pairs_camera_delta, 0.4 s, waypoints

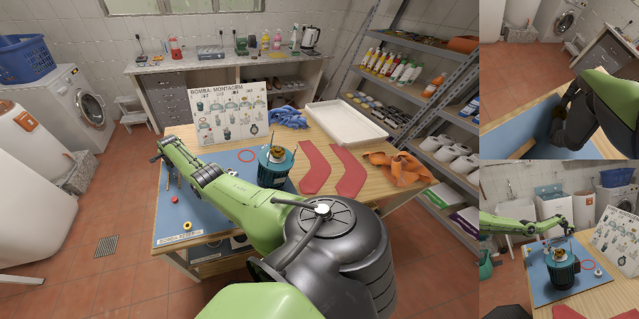R -356 23 828, 0 68 74, -66 -55 51, 10, tips 18 29 106, 18 63 108, 6 43 68, -10 40 60. Base. Head -43 47. Camera 630, 0 -68 -73

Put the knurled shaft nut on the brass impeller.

position x=+0 y=-8 z=-9 rotation rx=-0.1 ry=+0.0 rz=+0.0 grip=-10 thumb thumb_x=+0 thumb_y=+4 thumb_z=-3 index index_x=+1 index_y=-7 index_z=-3 middle middle_x=+0 middle_y=+0 middle_z=-4 ring ring_x=+0 ring_y=+1 ring_z=-3 | base forward=+0 left=+0 turn_left=+0.0
